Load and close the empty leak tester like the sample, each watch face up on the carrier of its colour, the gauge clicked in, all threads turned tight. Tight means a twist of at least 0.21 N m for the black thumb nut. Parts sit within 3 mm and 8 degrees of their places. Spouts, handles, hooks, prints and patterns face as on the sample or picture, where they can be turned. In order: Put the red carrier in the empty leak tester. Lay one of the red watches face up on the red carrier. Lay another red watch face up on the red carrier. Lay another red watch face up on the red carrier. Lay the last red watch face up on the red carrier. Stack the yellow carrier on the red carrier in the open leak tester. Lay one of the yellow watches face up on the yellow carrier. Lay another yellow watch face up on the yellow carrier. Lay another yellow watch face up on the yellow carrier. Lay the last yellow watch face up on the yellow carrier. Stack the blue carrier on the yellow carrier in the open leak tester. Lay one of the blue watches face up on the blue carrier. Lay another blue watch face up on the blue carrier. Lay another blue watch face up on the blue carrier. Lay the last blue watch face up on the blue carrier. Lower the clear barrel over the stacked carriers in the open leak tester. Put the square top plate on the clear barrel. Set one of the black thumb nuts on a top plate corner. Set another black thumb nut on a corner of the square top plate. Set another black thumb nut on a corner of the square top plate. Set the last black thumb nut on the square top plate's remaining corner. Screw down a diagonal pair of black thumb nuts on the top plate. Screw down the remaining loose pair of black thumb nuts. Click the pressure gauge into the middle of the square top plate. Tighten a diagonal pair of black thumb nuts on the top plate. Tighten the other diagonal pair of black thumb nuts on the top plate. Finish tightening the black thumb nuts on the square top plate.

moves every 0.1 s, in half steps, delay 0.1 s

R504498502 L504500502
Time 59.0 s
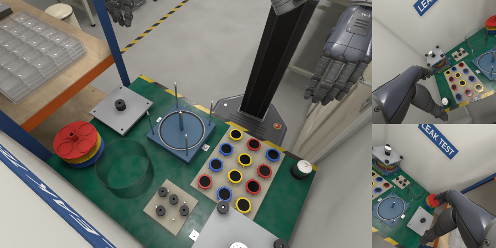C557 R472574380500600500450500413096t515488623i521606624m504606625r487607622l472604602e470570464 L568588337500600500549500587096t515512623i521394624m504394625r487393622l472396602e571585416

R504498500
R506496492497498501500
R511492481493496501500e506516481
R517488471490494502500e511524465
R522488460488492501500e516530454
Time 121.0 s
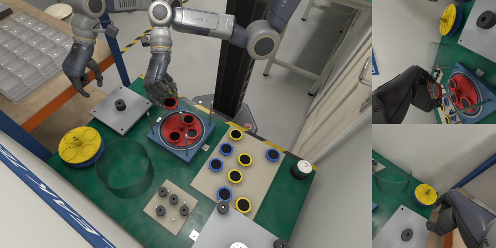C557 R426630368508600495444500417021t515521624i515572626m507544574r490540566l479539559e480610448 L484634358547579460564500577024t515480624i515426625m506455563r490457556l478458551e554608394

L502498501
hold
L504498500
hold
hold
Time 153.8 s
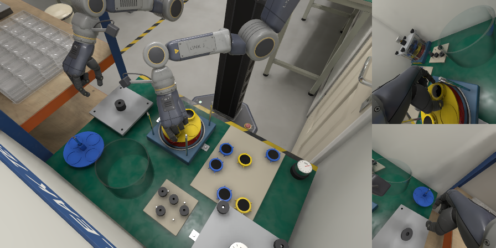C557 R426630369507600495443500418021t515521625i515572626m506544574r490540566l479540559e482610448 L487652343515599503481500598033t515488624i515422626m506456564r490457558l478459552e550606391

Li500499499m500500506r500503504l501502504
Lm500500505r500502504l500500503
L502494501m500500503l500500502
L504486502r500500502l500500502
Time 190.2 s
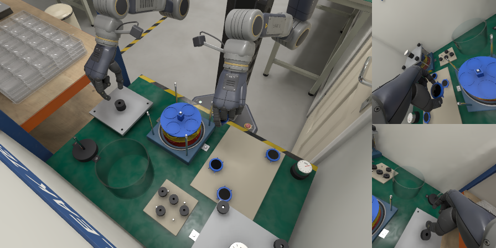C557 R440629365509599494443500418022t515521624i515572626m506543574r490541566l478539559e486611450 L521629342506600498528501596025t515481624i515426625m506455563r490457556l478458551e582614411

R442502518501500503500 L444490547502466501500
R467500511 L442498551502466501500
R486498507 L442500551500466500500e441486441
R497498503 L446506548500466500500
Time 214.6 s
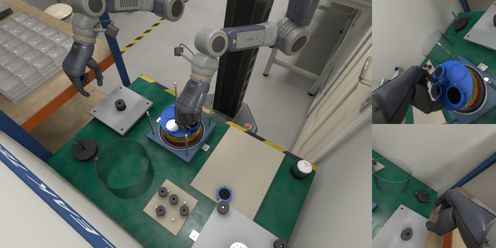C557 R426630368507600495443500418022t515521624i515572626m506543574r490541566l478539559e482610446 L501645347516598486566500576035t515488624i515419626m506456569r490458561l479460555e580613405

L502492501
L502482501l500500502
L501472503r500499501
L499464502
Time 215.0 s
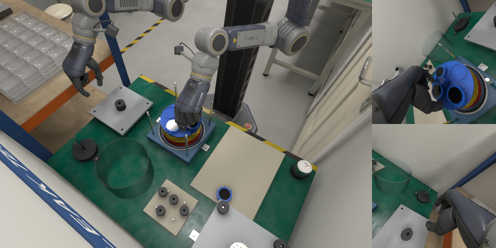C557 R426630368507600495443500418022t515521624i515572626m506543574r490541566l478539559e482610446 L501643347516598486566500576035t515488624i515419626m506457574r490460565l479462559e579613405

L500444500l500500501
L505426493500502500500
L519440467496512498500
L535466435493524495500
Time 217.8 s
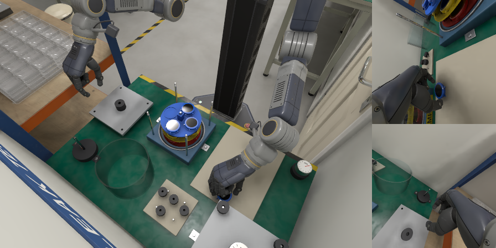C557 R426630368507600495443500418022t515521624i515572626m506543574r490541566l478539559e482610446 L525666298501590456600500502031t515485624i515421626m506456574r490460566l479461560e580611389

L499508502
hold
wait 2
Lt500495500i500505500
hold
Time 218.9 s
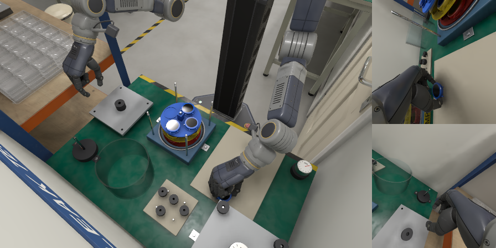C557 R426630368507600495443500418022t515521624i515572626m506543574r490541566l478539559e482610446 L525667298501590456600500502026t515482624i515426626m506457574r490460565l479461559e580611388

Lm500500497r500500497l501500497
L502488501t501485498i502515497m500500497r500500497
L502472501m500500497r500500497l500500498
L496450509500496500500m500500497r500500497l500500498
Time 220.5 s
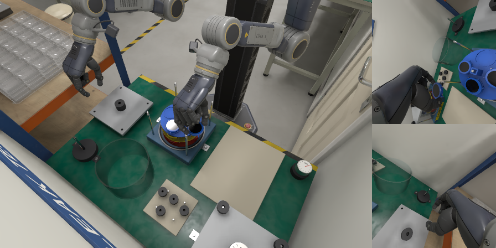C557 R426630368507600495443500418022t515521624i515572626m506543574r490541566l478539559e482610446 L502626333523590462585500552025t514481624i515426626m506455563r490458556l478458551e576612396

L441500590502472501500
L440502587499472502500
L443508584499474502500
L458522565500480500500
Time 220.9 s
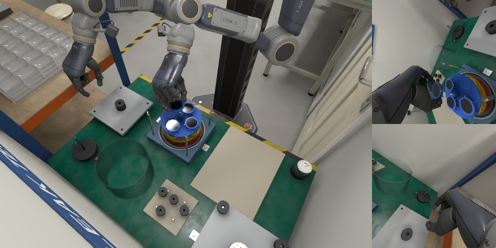C557 R426630368507600495443500418022t515521624i515572626m506543574r490541566l478539559e482610446 L488627352530590467573500569025t514481624i515426626m506455563r490458556l478458551e566610391

L482538531
L499540508502498501500
L504524502t502485497r500499500
hold
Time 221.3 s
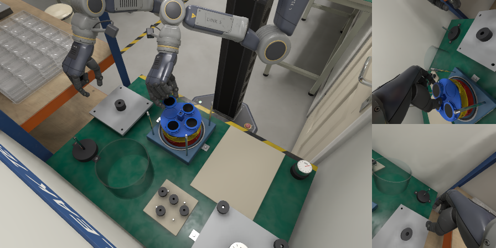C557 R426630369507600495443500418022t515521624i515572626m506543574r490541566l478539559e482610446 L484634359533590470568500573025t514481624i515426626m506455563r490458556l478458551e561609390

L502500501
hold
hold
hold
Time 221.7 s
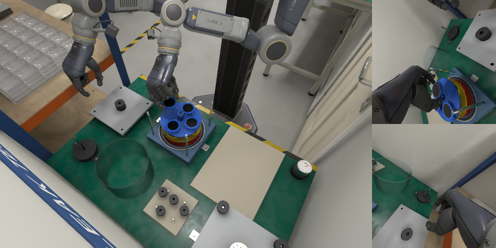C557 R426630368507600495443500418022t515521624i515572626m506543574r490541566l478539559e482610446 L484634358532590470568500573025t515481624i515426626m506455563r490457556l478458551e561609391

L502510501t502487498i501513498
L500524500t502489498i501512498
L501536503t501490498i501511498
L501538503t501491498i501510498
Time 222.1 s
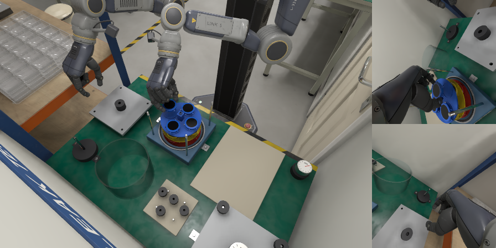C557 R426630368507600495443500418022t515521624i515572626m506543574r490541566l478539559e482610446 L484638358532590470568500573025t516481624i515426626m506455563r490457556l478458551e562609391

L502532501
L502520501t500491499i501509499
L504512502t500491499i501508499
L502504501
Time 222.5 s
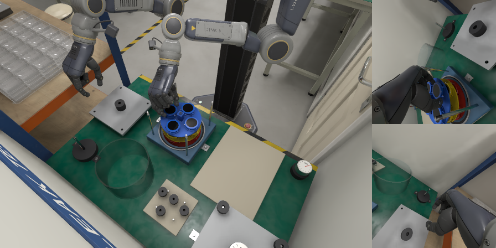C557 R426630368507600495443500418022t515521624i515572626m506543574r490541566l478539559e482610446 L484644359532590470568500573026t515482624i515426626m506455563r490457556l478458551e563610392

Lm500500501l500500501
L502500501
Lt500492499
Lr500500501
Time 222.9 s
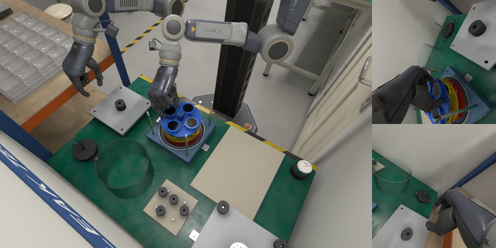C557 R426630368507600495443500418022t515521624i515572626m506543574r490541566l478539559e482610446 L484645358532590470568500573026t515482624i515426626m506455564r490457556l478458551e564610392

hold
Rt500497501i501505501m500500505
Rt500487502i501516502m499503521
Rt500476500i503525500m498524542
Rt500473498i505523498m500555544
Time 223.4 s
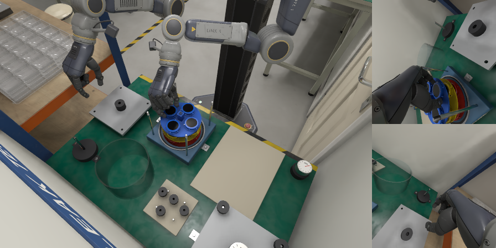C557 R426630368507600495443500418030t515516626i516580627m506543582r490541566l478539559e482610446 L484645358532590470568500573026t515482624i515426626m506455564r490457557l478458552e564610392

Rt500480497i505517497m499552527
Ri506508498m502538507
Rm502516499
hold
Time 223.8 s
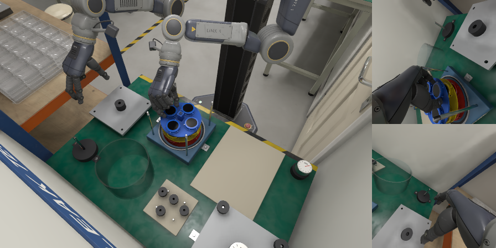C557 R426630368507600495443500418096t515489623i522604625m505599626r490541566l478539559e482610446 L484645358532590470568500573026t515482624i515426626m506455564r490457557l478458552e564610392

Rt500503501i500495501m500497500 Lt501494499i500506499
Rt500511501i500488501m500488500 Lt500498500i500502500
Ri500487500m500488500 Lt500501500i500499500
Rt500512500i500490500m500489500 Lt500502500i500498500
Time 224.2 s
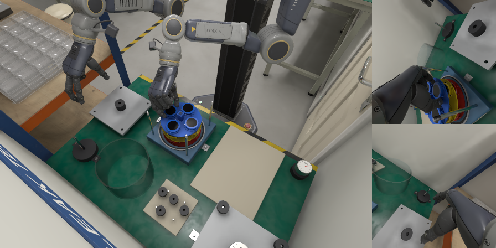C557 R426630368507600495443500418091t515492624i524598626m506600626r490541566l478539559e482610446 L484645358532590470568500573027t515482624i515426626m506455564r490457557l478458552e564610392

Rt500511500i500489500m500488500 Lt500503500i500497500
Rt500512500i500488500m500488500 Lt500504500i500496500
Rt500513500i500489500m500488500 Lt500504500i500495500m500501505r500500502l500500502
Rt500511500i500489500m500488500 Lm500502507r500503504l501502505
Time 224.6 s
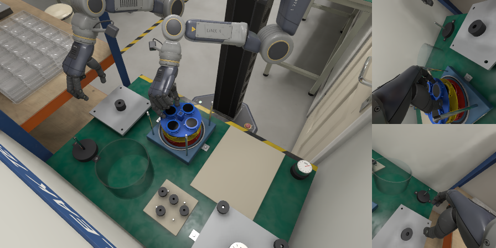C557 R426630368507600495443500418060t515508624i524583626m506584625r490541566l478539559e482610446 L484645358532590470568500573032t515485624i515422626m506455564r490457557l478458552e564610393

Rt500510500i500495500m500495500 Lm500501507r500501504l501501503
Rt500502500i500495500m500495500 Lm500500505l501502504
Rt500503500 Lm500500503r500500502
Rt500501500m500498500 Lm500500502r500500502l501501503
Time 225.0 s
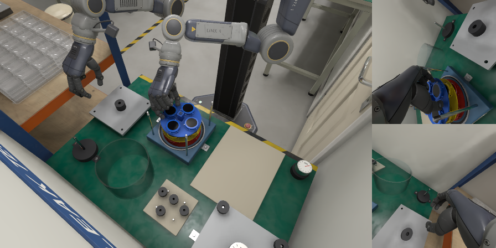C557 R426630368507600495443500418039t515520624i524573626m506574626r490541566l478539559e482610446 L484645358532590470568500573035t515488624i515419626m506456572r490458561l478460556e564610392

Rt501507499i500496499m500497499r500500499l501500499 Lr500500502
Rt500502500i500499500m500498500r500499500l501500500 Lr500500502
Ri500501500m500499500r500500501l500500501 Ll500500501
Rm500501500r500500501 Lr500501501
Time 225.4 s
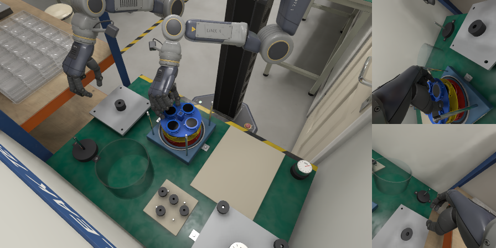C557 R426630368507600495443500418033t515522624i524571625m506570625r490540566l479539559e482610446 L484645358532590470568500573035t515488624i515419626m506456574r490459565l479461559e564610392

Lr500501501
hold
L502498501
L502490501
L502482501
L502474501
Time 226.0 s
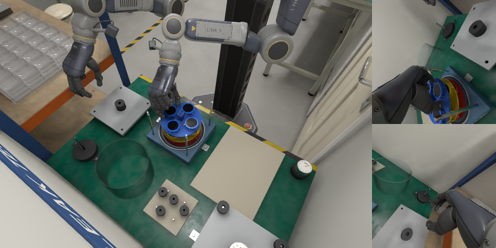C557 R426630368507600495443500418034t515522624i524571625m506571625r490540566l478539560e482610446 L484644358532590470568500573035t515488624i515419626m506456574r490460566l479461560e564610392

L502464501
L502444501
L504426500
R510500493497496503500 L520424489505500504500
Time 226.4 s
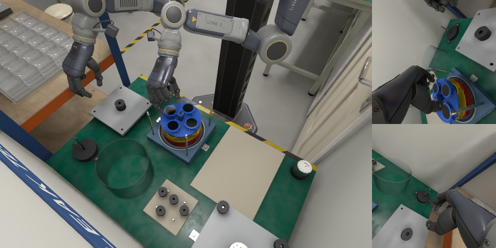C557 R426630368507600495443500418034t515522624i524571625m506571625r490540566l478539560e482610446 L484634358532590470568500573035t515488624i515419626m506456574r490460566l479461560e562609391

R519502482491492505500 L541434477508502508500
R532504468488488508500 L567460462509502509500
R540506459484482511500 L586484448510502511500
R547508449480478511500 L595498444512502512500
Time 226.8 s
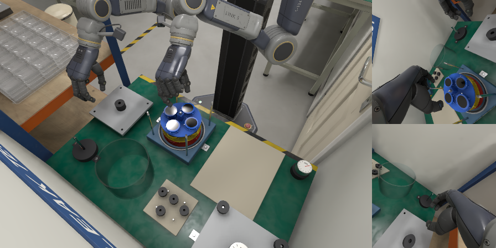C557 R430631363504599489449492414034t515522624i524571625m506571625r490540566l478539560e484610448 L494623352526593475569500572035t515488624i515419626m506456574r490460566l479461560e566610392

R548510445478478510500 L594500445512502512500
R548510445477478512500 L591498446510502511500
R548512445479478513500 L590498444511502509500
R547512444479478513500 L590498444511502509500
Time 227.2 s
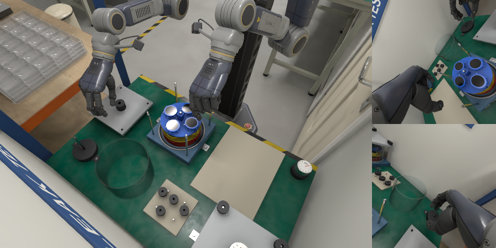C557 R440633350498596474466475409034t515522624i524571625m506571625r490540566l478539560e486612452 L515623340517597484570500571035t515488624i515419626m506456574r490460566l479461560e578613403

R547510444477476512500 L592500445510502511500
R545510448477476512500 L592500445510502511500
R544510450480478511500 L591498446510502511500
R535514461483484508500 L589498447511504509500
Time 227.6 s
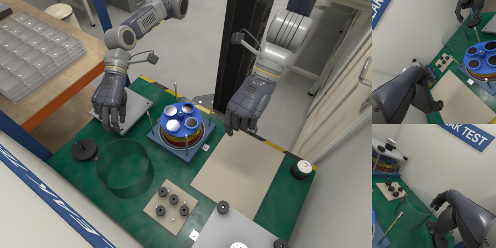C557 R450636337496591458485458410034t515522624i524571625m506571625r490540566l478539560e487612452 L534623328508599492571500570035t515488624i515419626m506456574r490460566l479461560e579614406

R522518475489490506500 L586498448511504509500
R511514490 L569498458508502508500
R503506499497498501500 L550498472506500507500
L529498484
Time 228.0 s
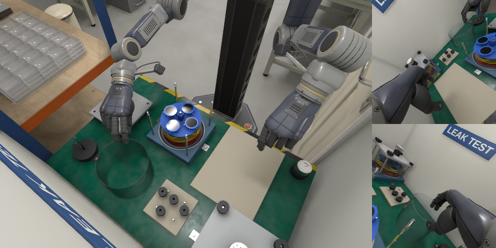C557 R454639332496588452493452413034t515522624i524571625m506571625r490540566l478539560e486611451 L551623318501600499573500568035t515488624i515419626m506456574r490460566l479461560e579613399

L513498495502500501500
L504498500
hold
hold
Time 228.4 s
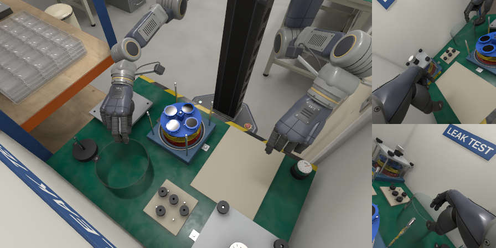C557 R454639332496587452493451413034t515522624i524571625m506571625r490540566l478539560e486611451 L554622316500600500573500568035t515488624i515419626m506456574r490460566l479461560e579612396

hold
hold
L498500504
R498498504
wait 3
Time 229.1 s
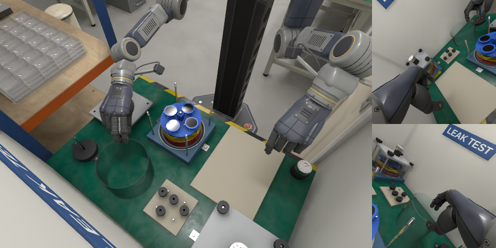C557 R454639332496587452493451413034t515522624i524571625m506571625r490540566l478539560e486611451 L554623316500600500573500568035t515488624i515419626m506456574r490460566l479461560e579612396

R501512507
R502524510
R501532507
R500532504
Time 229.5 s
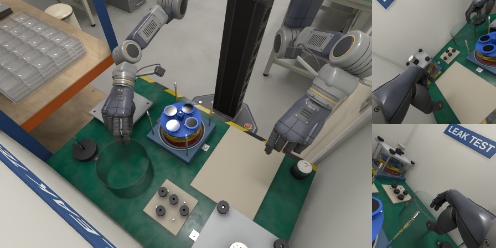C557 R454643333496587452493451413034t515522624i524571625m506571625r490540566l478539560e486612452 L554623316500600500573500568035t515488624i515419626m506456574r490460566l479461560e579612396

R501530503
R501526503
R499514502
hold
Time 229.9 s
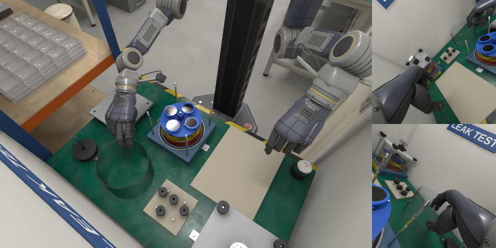C557 R454649333496587452493452413034t515522624i524571625m506571625r490540566l478539560e485612452 L554623316500600500573500568035t515488624i515419626m506456574r490460566l479461560e579612396

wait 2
Rt500506500i500495500m500495500
hold
Rt500506500i500495500m500495500
Rt500505500i500495500m500495500
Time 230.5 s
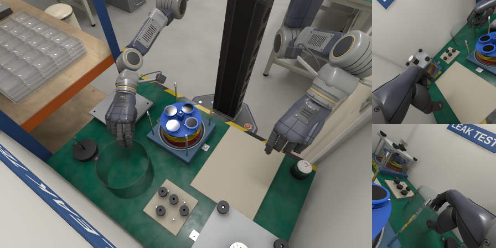C557 R454649333496587452493451413026t515526625i524568625m506568625r490540566l478539560e485612452 L554623316500600500573500568035t515488624i515419626m506456574r490460566l479461560e579612396

Rt500504500i500495500m500495500
Rt500504500i500495500m500495500
Rt500505500i500494500m500495500
Rt500505500i500494500m500495500
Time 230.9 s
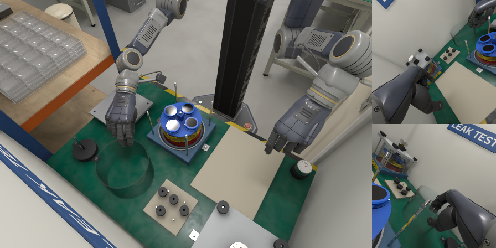C557 R454649333496587452493451413015t515532625i524562626m506562625r490540566l478539560e485612452 L554623316500600500573500568035t515488624i515419626m506456574r490460566l479461560e579612396

Rt500505500i500494500m500495500
Rt500505500i500494500m500495500
Rt500503500i500499500m500495500
Rt501509497i498494498m500496498
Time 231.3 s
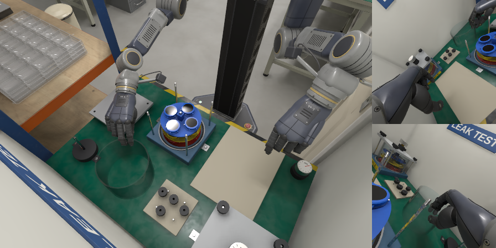C557 R454649333496587452493451413004t515537625i524556626m506556626r490540566l478539560e485612452 L554623316500600500573500568035t515488624i515419626m506456574r490460566l479461560e579612396

Rt503527487i496485493m499489493r500500497l501501498
Rt506541476i495477489m498482488
R501488503t507544472i495476487m498479486r500500497l501500497
R501472503t507542473r500500497l500500497
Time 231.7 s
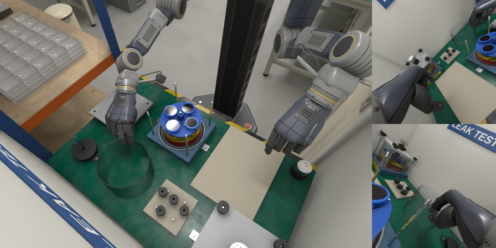C557 R454649333496588452493452413000t515540624i523554625m507554625r490540564l479540558e485612452 L554623316500600500573500568035t515488624i515419626m506456574r490460566l479461560e579612396

R500448500r500500497
R502424501i495477488m498478486r500500497l500500498e510500491
R501410503r500500497l501501498e507498488
R501408503
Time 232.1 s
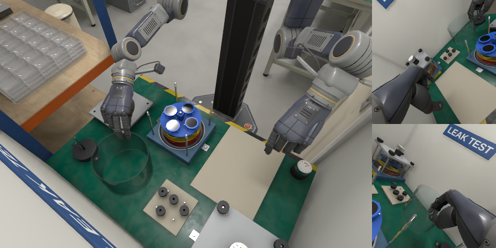C557 R455637333496588452493452413000t514540623i523553625m506555625r490540560l479540555e487612452 L554623316500600500573500568035t515488624i515419626m506456574r490460566l479461560e579613396

R499408502r500501497l500501498
R501408503498502499500
R513410510498508499500
R532416521498516499500i495478489r499501499l500501498
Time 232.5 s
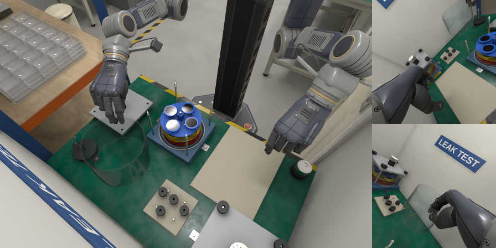C557 R455618333495588452492452413000t514540623i524553625m507555625r491541557l479541552e486611448 L554623316500600500573500568035t515488624i515419626m506456574r490460566l479461560e579612396

R553428534500524500500
R567444545500530500500
R579464554497530501500r500502499
R585484560497526501500
